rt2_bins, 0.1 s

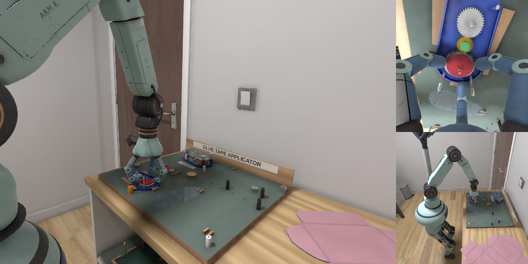R 382 139 36, -1 0 -100, 95 -31 -1, 49, tips 0 -36 135, 27 15 133, -27 15 133. Base. Camera 15 -418 357, 72 66 -23, 68 -73 4

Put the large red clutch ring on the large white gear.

0 129 127 142 128 128 128 168 128 129 127 128 128 128 128 128 128 128 128 128
